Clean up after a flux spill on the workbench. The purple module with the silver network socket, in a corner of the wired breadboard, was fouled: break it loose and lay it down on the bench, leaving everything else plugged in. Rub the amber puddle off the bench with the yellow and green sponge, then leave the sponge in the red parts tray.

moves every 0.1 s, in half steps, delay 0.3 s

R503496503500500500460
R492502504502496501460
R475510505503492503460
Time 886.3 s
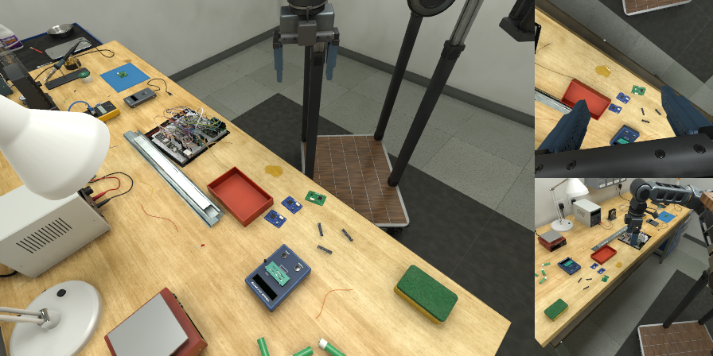C549 R514578387500600499600500496094e506532477

R455524507506486502500
R435534508509478502500e492522491
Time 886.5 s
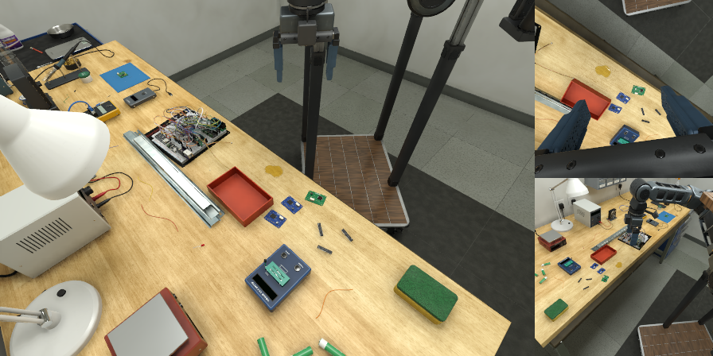C549 R514578387500600500600500496094e506532477

R420542508512474505460e492524488
R411544509512472507460e492526485
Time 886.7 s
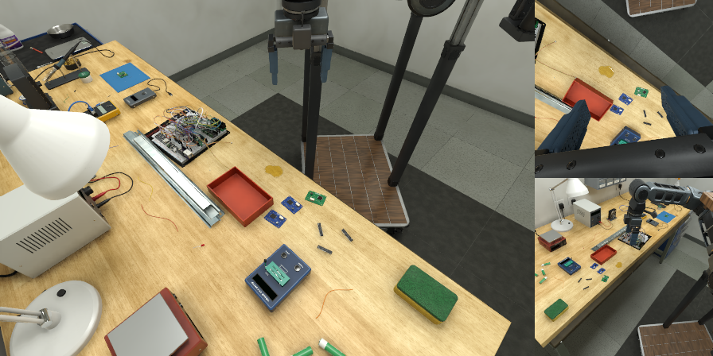C549 R510580387499600501600501500092e506533476

R410548511512470507464e491526482
R409548509512468507500e493522481
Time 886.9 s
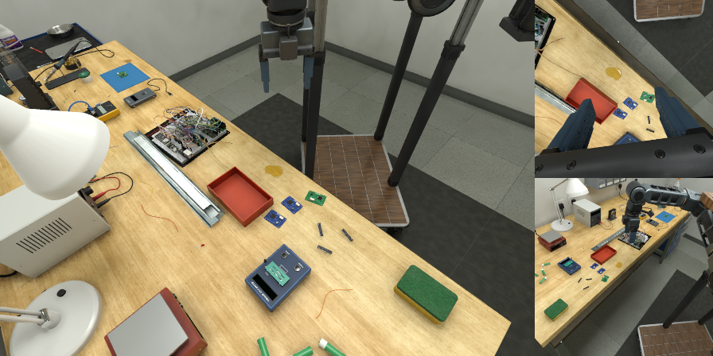C549 R502585388498600505600501509074e505536475

R409546509512468507500e494520476
R409546509513470506500e493522474
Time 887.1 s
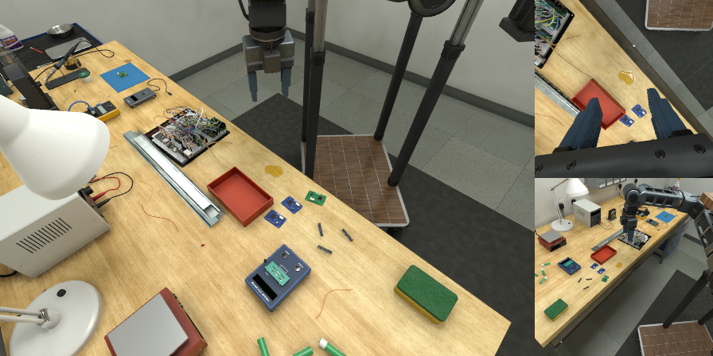C549 R492590389495599509598503520056e504539473

R409546509513470506500e493522468
R407546508512468507500e495522472
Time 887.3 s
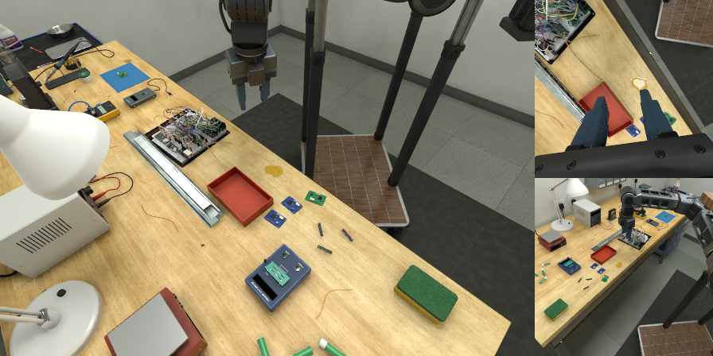C549 R482596389492599513595504532038e503541471

R408546507512468507500e496524471
R407546508512470507500e496524465
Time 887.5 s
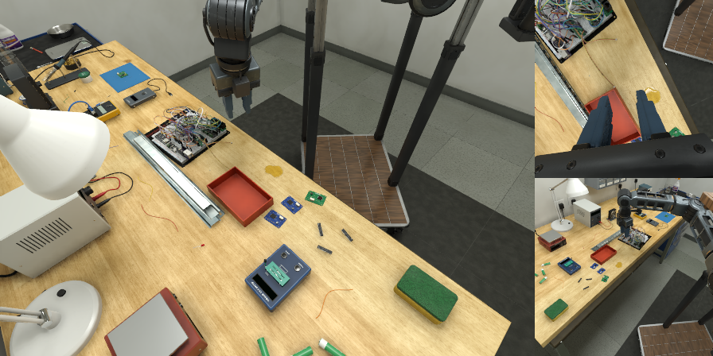C549 R472601390488598517591503542034e503544468

R408548507512470507500e497528463
R410550508510470506500e497532461
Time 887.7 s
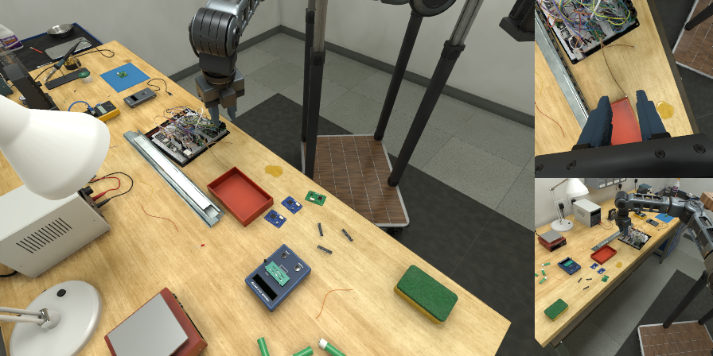C549 R462607391484597520585503553034e502546465

R423558508508476506500e497538466
R440566509506482505500e499542473
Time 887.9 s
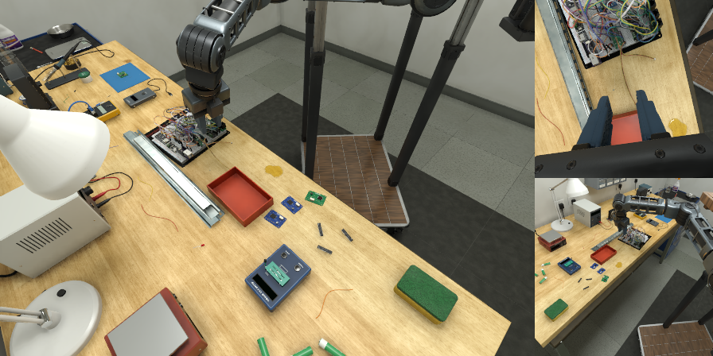C549 R451612391480595523578502562034e501549461

R461560509505488504500e501534483
R479546509
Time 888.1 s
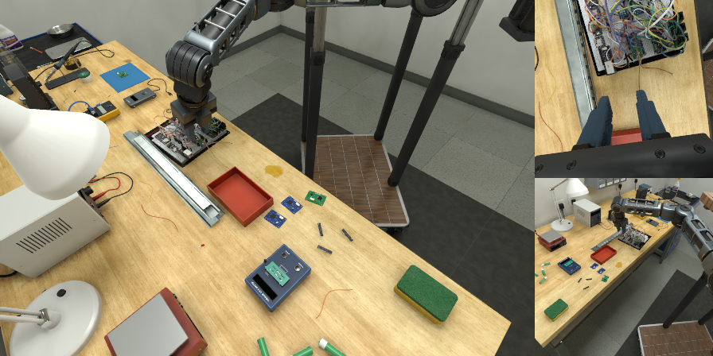C549 R442618392476594524571500570034e501553457

R492526506
hold
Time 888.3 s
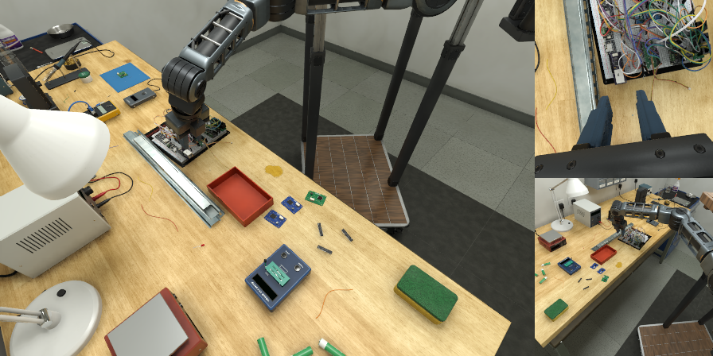C549 R436626393473593525567499574034e501557453

R502498501499500502500
hold
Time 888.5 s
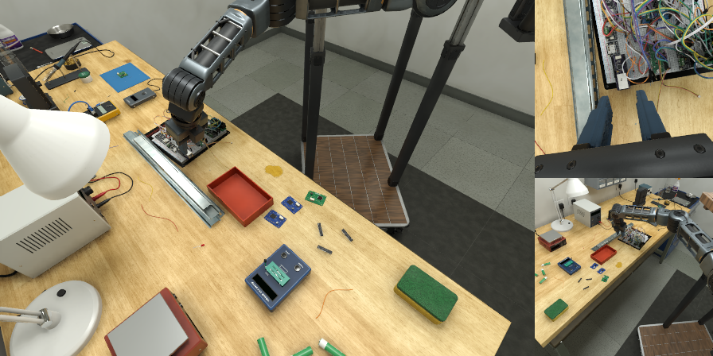C549 R434631394473593525566499575034e501560452

hold
hold
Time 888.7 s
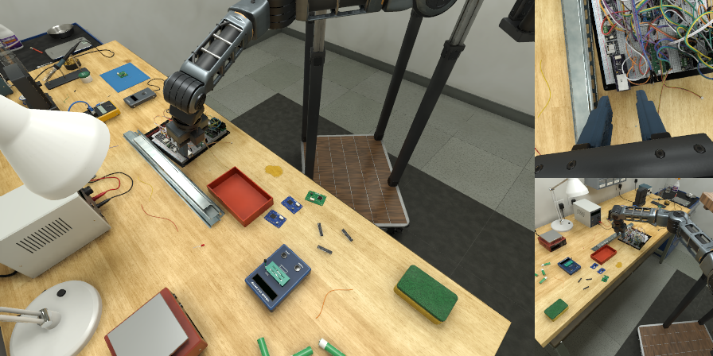C549 R434632394472593525566500575034e501561452

hold
R504492501
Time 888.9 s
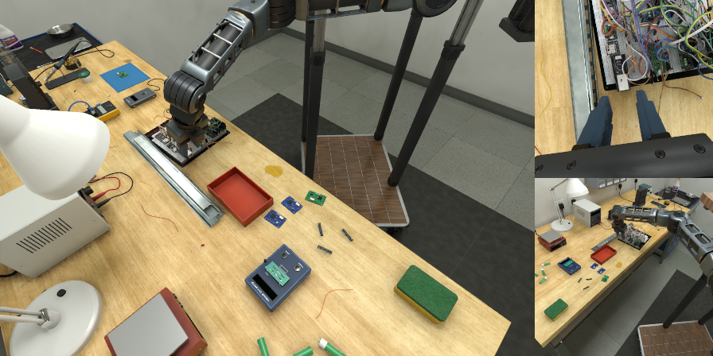C549 R434632394472593525566500575034e501561452

hold
R503494503
